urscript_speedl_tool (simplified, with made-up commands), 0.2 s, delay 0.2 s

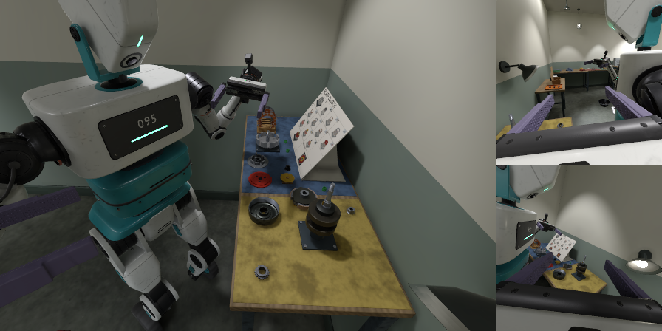R -229 247 199, 76 7 65, 65 -14 -75, 128. L -31 278 641, -20 7 -98, -97 -13 19, 128. Base. Camera 649, 1 61 79, 100 -1 0

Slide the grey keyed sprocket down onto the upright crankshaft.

right: speedl(in_tool([0.000, 0.000, 0.000, 0.00, 0.00, 0.00]), a=5)
right: rq_move(0)
left: speedl(in_tool([-0.014, -0.023, 0.019, -0.06, -0.01, -0.20]), a=5)
left: rq_move(0)
set_base([0.000, 0.000, 0.00])
